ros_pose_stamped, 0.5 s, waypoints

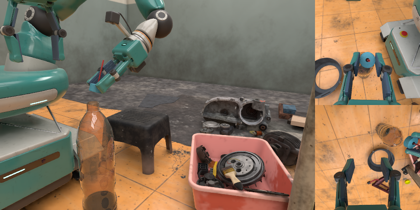R 467 -45 471, 0 0 -100, 13 99 0, 56. L 466 85 401, -19 -77 -60, -97 24 1, 32. Camera 851 -244 487, -54 80 -27, 83 56 1
right_pose: {position: {x: 0.4672, y: -0.0450, z: 0.4711}, orientation: {x: -0.065, y: -0.998, z: 0.001, w: 0.001}}
right_gripper: {position: 0.0560}
left_pose: {position: {x: 0.4657, y: 0.0855, z: 0.4014}, orientation: {x: 0.555, y: -0.703, z: 0.272, w: 0.353}}
left_gripper: {position: 0.0318}

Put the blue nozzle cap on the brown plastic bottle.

right_pose: {position: {x: 0.4669, y: -0.0446, z: 0.4710}, orientation: {x: 0.235, y: -0.972, z: 0.002, w: 0.002}}
left_pose: {position: {x: 0.4709, y: 0.0728, z: 0.3952}, orientation: {x: 0.555, y: -0.703, z: 0.274, w: 0.351}}
left_gripper: {position: 0.0260}
